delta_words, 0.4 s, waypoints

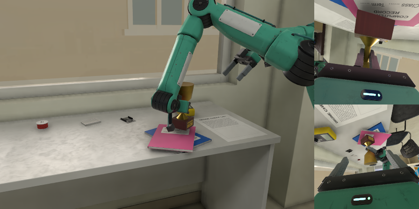R 327 194 1100, -66 74 -16, 24 0 -97, 110. L 112 331 1051, 42 38 82, -89 0 46, 15. Camera 1198, 0 29 96, 100 0 0

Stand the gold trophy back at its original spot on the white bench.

R right 0 L left 157 near 38 ccw 23 close 15
